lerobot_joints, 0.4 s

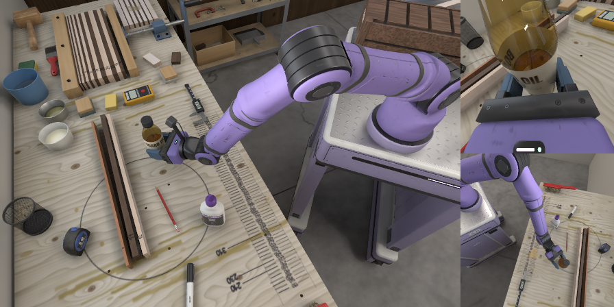R joints 44 61 -21 99 -148 48 4, 561 -786 91, 8 -97 -23, -100 -9 0, 55. Camera 960 -369 807, -52 -21 -83, -35 94 -1
{"j1.pos": 44.2, "j2.pos": 60.6, "j3.pos": -20.9, "j4.pos": 98.9, "j5.pos": -148.3, "j6.pos": 48.5, "j7.pos": 4.3, "grip.pos": 59}

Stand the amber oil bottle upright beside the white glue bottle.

{"j1.pos": 43.9, "j2.pos": 59.4, "j3.pos": -21.1, "j4.pos": 99.7, "j5.pos": -148.3, "j6.pos": 48.1, "j7.pos": 4.1, "grip.pos": 55}
